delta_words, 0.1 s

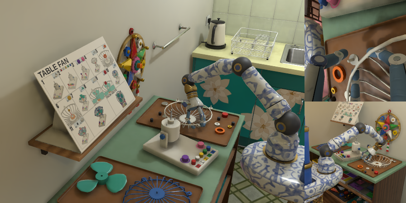R 275 956 1521, 24 75 -62, -26 67 70, 46, tips 0 -25 149, 29 17 147, -29 17 146. Base. Camera 1007, 1 47 88, 100 -2 0

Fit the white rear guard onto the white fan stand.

R right 0 close 21t500521494i501500500m500500500 B500500500
